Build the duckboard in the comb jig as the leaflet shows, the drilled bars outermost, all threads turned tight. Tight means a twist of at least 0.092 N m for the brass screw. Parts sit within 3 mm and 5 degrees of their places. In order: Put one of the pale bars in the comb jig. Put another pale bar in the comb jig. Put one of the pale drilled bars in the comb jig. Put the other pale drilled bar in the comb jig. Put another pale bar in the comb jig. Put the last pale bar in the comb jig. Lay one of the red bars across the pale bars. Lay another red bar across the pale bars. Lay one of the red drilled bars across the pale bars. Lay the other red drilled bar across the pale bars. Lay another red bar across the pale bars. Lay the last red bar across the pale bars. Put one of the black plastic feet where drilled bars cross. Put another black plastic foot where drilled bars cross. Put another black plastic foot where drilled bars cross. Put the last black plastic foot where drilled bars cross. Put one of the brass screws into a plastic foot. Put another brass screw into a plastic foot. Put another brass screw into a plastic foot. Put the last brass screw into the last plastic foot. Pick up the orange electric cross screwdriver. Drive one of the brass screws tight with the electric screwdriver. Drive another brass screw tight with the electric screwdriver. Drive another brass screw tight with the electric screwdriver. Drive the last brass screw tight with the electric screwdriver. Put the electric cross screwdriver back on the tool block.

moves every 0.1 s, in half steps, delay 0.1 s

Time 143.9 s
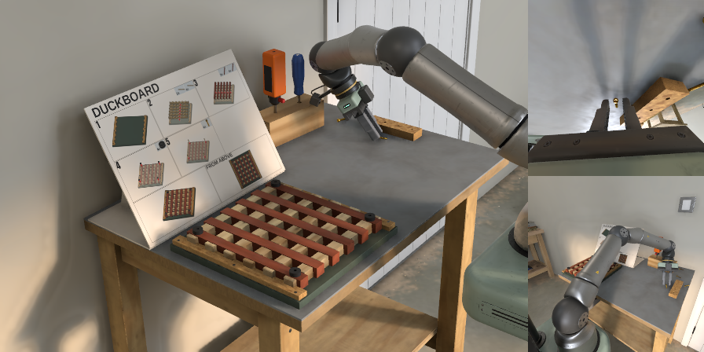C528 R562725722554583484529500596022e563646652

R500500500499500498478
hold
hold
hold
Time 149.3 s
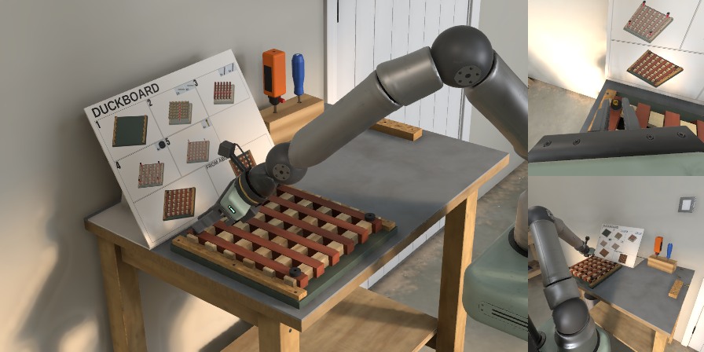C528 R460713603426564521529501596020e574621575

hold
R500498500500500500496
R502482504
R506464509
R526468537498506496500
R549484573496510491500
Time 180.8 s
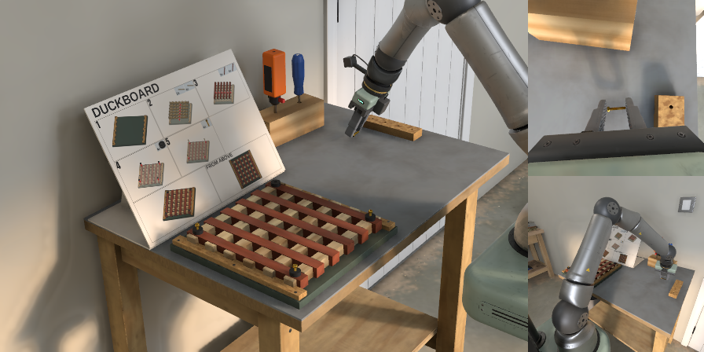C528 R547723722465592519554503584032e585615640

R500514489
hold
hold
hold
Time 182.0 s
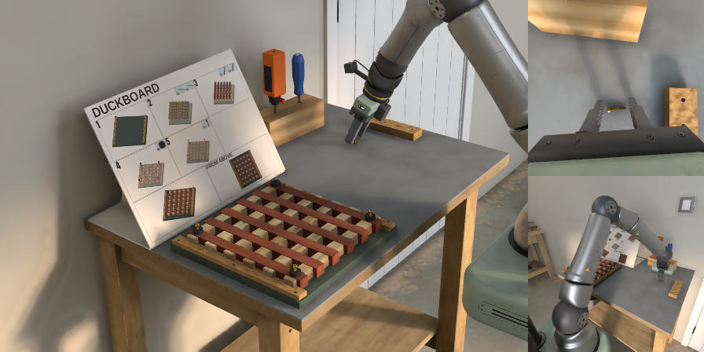C528 R547724720465592519555504583041e586615639

R498476501503528503500e491492467
R496484502507552506500
R498490501511568506500
R502494504512574504500
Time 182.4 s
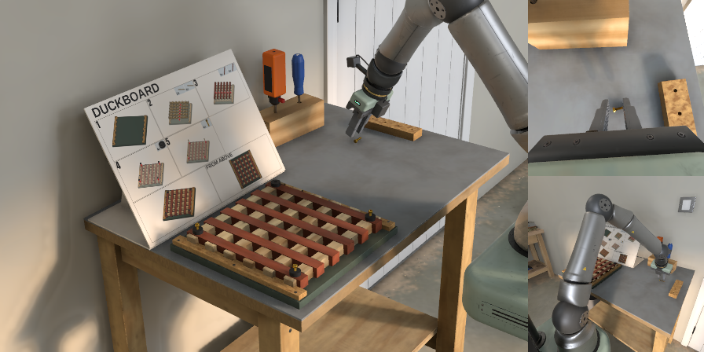C528 R547720720469590532576503565023e582614630

R503496501512576504500
R504498500513578501500e389578396
R504496500515578500500
R502494499514578498500
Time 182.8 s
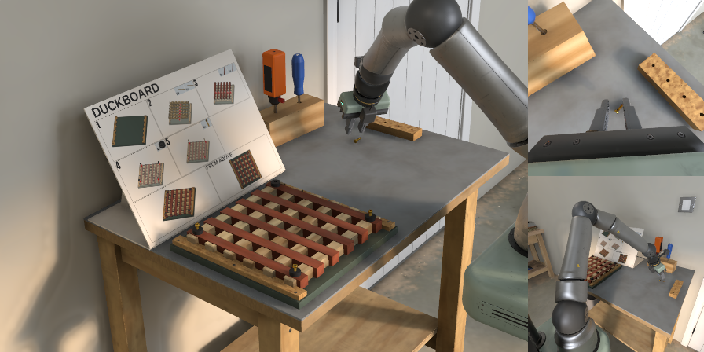C528 R548719721493585552599501512023e560629609

R505494496514576497500
R505498491513574495500e418660452
R503504490510560494500e446628479
R497510486507538495500
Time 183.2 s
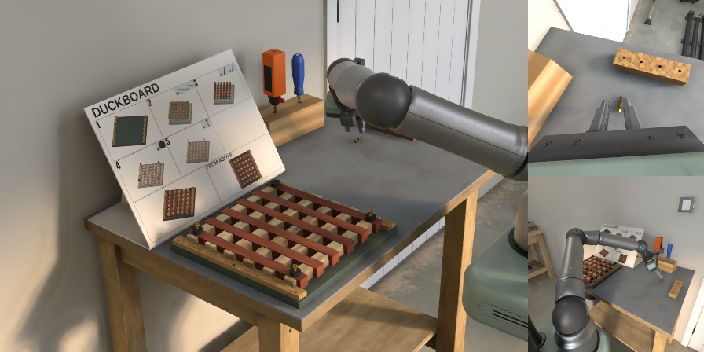C528 R548719719528579555589500454023e543660598

R498508490503520497500
R498504494
R500502500500502500500
hold
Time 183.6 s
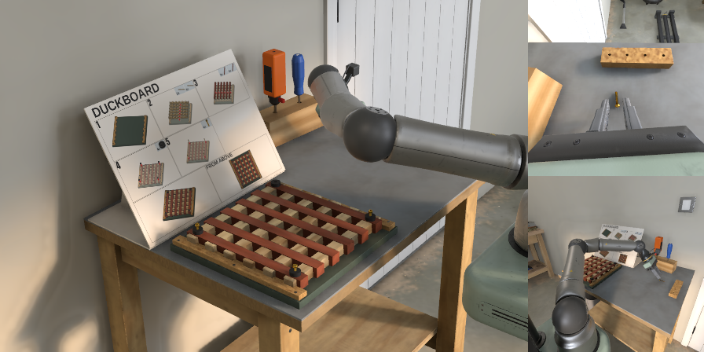C528 R548720717534578553584500446023e541665597

hold
hold
R504510505500496500500
R507520508500494500500
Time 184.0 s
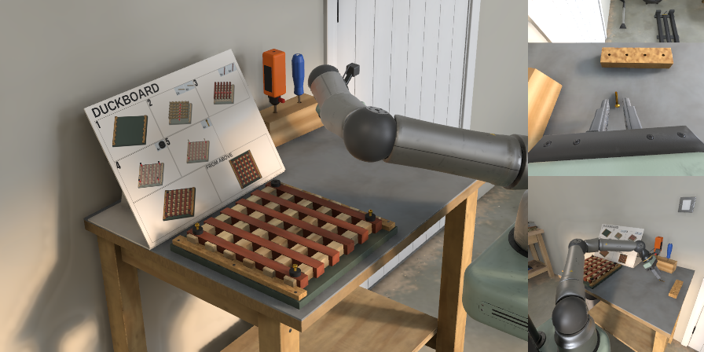C528 R548721718533578553585500447023e541665598

R507522506500496500500
R501520502
R500512500
hold
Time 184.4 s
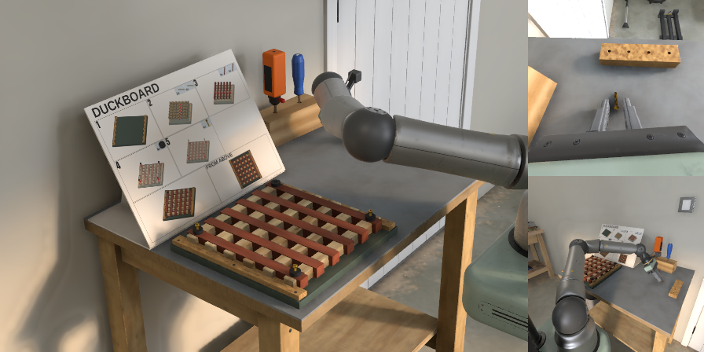C528 R549724719533578554585500448023e541666598

hold
R500500500500500500478
hold
hold
hold
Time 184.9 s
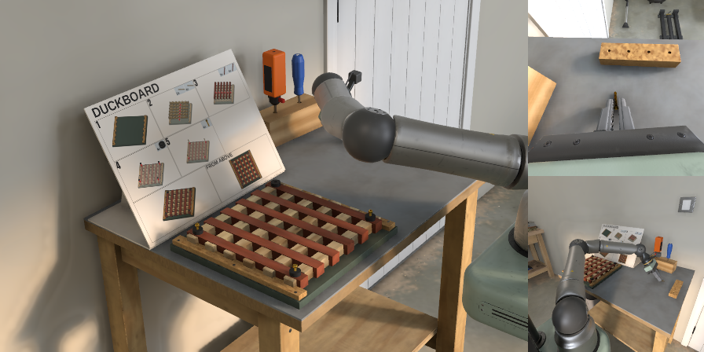C528 R549724719533578554585500448008e541666598

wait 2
R499480498
R494462491496500502500
R472458464483500511500
R448466431467500520500e526430494
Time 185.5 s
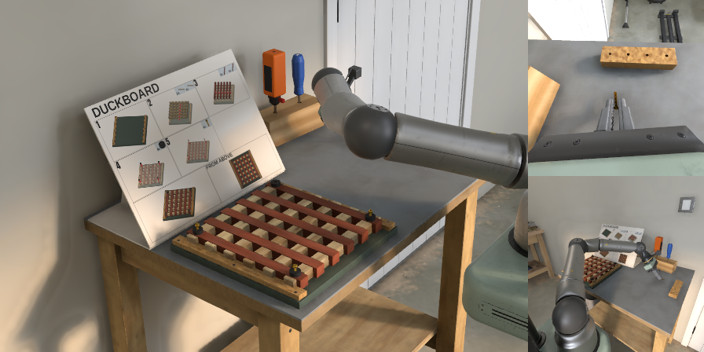C528 R548719717531580552585500448008e543659597

R432474407455502527500e533422502
R425482397445502533500e539416516
R422482394438502538500e543416530
R421482392436502539500e540426540
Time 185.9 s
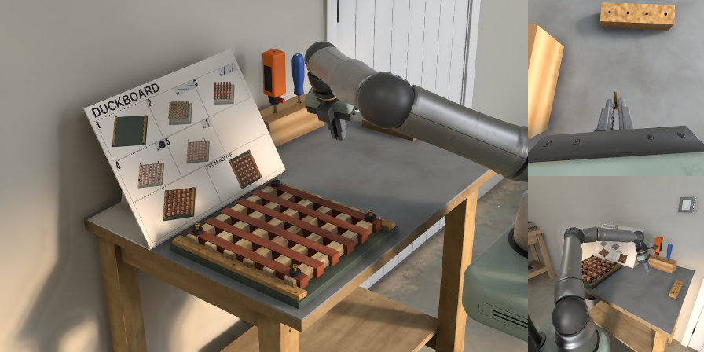C528 R533714696512597520585500447008e551642599

R421480392436500539500e539440542
R421476392436500539500e535452544
R422472394436502539500e528462543
R420470394438502538500e521474535
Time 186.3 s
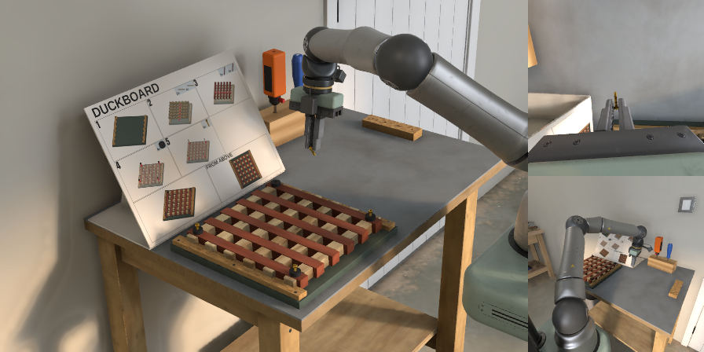C528 R515709673483595473585500447008e559631608

R424474399447502535500e515484522
R433482411457502528500e508492510
R455502438473500518500e498504505
R479522470486500508500
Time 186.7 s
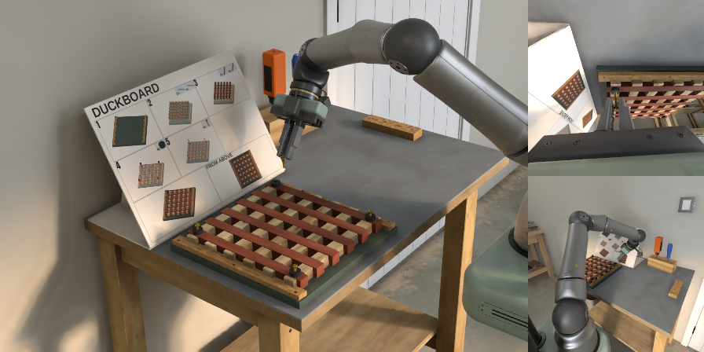C528 R500705651463572442584500446008e560629611

R492520490
hold
hold
R500502500
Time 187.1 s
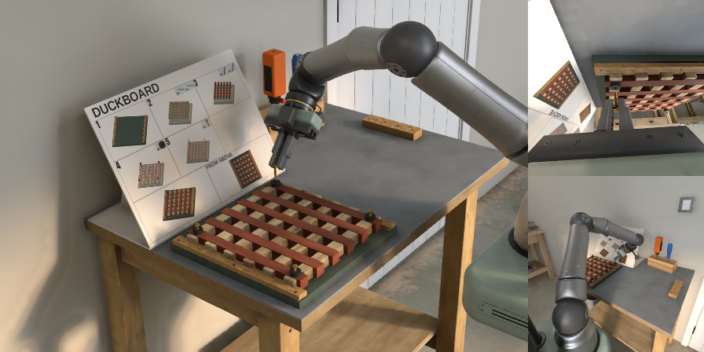C528 R499707650462570440584500446008e559630611

R501506497
R501510497497500499500
R500512500
R500512500
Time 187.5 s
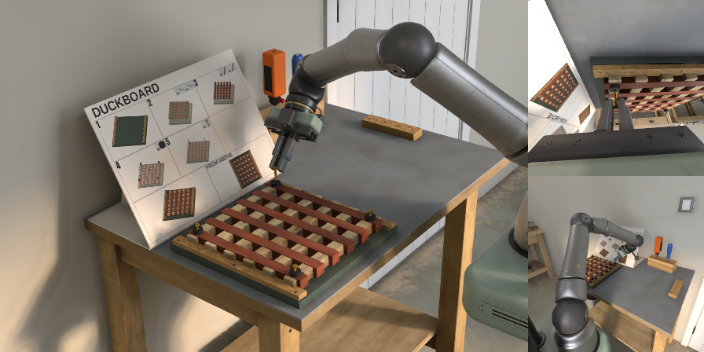C528 R499709650462570439584499446008e559631612

R499508498
R499508498
R500508500
R500510500
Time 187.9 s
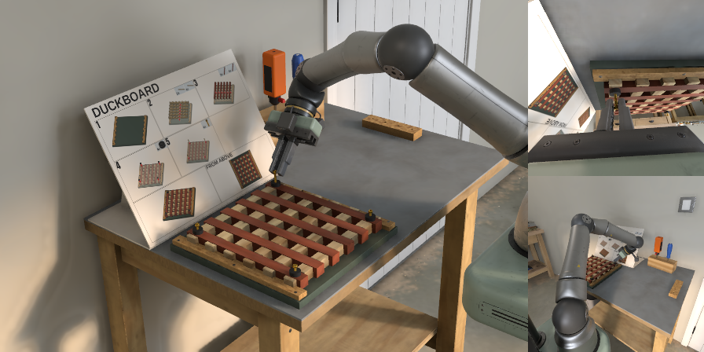C528 R499711649462570439584499446008e558632612

R500510500
R500510500
hold
R500504500
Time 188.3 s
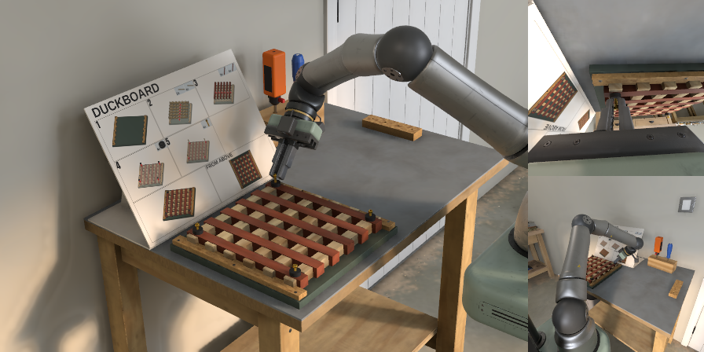C528 R499713649462570439584499446008e558633612

hold
R500500500
R500498500500500500512
hold
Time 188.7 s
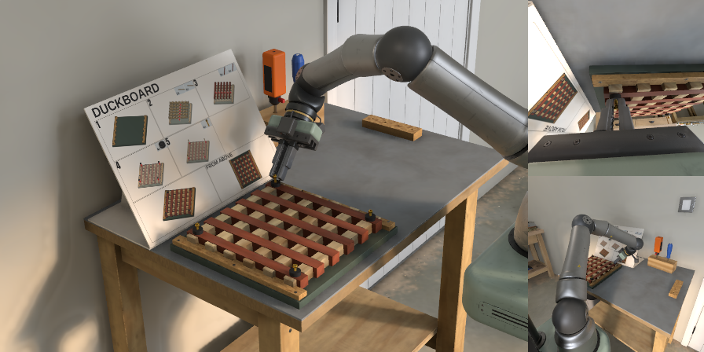C528 R499713649462570439584499446020e558633612

hold
hold
hold
R500498500
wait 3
